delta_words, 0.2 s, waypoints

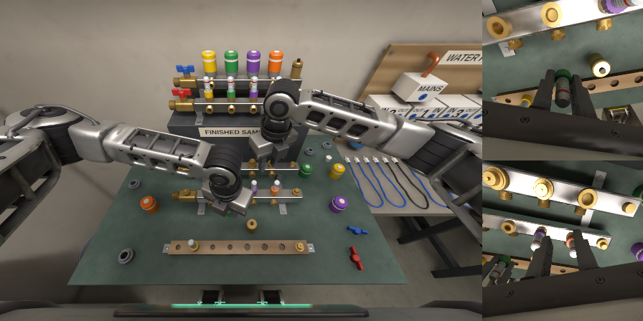R 78 372 294, 0 100 1, 91 0 42, 30. L -32 434 179, -1 100 0, 91 1 -42, 23. Base. Head 0 50. Camera 1332, 0 77 64, 100 0 0

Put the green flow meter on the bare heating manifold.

R right 33 down 13 near 49 tipaway 0 L right 1 up 14 away 51 tipaway 0 close 23 B500500500 E500499
